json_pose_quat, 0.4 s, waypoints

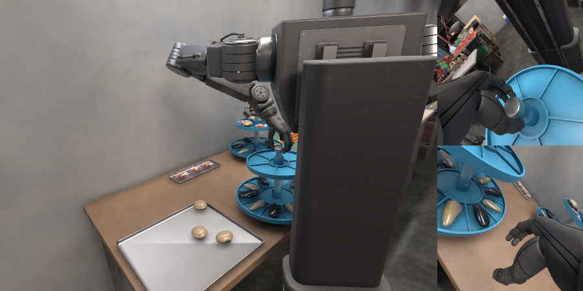R 352 -118 133, 0 0 -100, 43 90 0, 49, tips 13 9 104, 20 70 105, 5 70 105, -8 34 55, -18 33 50. L 246 81 242, -2 -2 -100, 63 78 -2, 33, tips 12 -16 105, 20 -63 105, 5 -62 105, -8 -33 56, -18 -33 50. Base. Camera -565 217 566, 93 9 -35, 8 -100 -5
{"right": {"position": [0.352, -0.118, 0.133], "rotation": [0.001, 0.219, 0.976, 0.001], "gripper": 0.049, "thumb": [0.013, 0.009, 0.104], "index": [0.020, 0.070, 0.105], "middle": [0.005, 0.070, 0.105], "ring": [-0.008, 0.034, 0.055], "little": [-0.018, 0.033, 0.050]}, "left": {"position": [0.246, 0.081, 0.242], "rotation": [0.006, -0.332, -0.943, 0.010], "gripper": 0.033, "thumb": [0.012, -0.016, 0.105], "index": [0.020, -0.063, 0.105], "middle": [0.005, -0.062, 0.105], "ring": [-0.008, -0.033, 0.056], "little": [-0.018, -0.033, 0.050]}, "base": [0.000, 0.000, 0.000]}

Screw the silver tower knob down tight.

{"right": {"position": [0.352, -0.118, 0.132], "rotation": [0.003, 0.226, 0.974, 0.002], "thumb": [0.012, 0.009, 0.104]}, "left": {"position": [0.246, 0.080, 0.243], "rotation": [0.005, -0.375, -0.927, 0.014], "gripper": 0.012, "thumb": [0.015, -0.039, 0.098], "index": [0.019, -0.051, 0.103], "middle": [0.005, -0.051, 0.102], "ring": [-0.008, -0.033, 0.054], "little": [-0.017, -0.033, 0.048]}, "base": [0.000, 0.000, -0.001]}
